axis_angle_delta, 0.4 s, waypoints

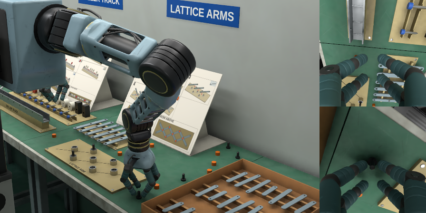R 244 -273 24, 9 6 -99, -50 87 0, 15, tips 19 -16 131, 19 15 131, -19 15 131, -19 -15 131. L 326 335 131, 1 -14 -99, 100 9 0, 14, tips 19 15 131, 19 -15 131, -19 -15 131, -19 15 131. Base. Camera -491 -1167 662, 63 70 -32, 74 -67 1

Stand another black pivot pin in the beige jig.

right position: 0.0 0.0 0.0; gripper: 0.0; thumb: 0.0 0.8 0.0; index: 0.0 -1.0 0.0; middle: 0.0 -0.9 0.0; ring: 0.0 0.8 0.0
left position: 0.0 0.0 0.0; gripper: 1.5; thumb: 0.0 0.0 0.0; index: 0.0 0.0 0.0; middle: 0.0 0.0 0.0; ring: 0.0 0.1 0.0
base: 0.0 0.0 0.0
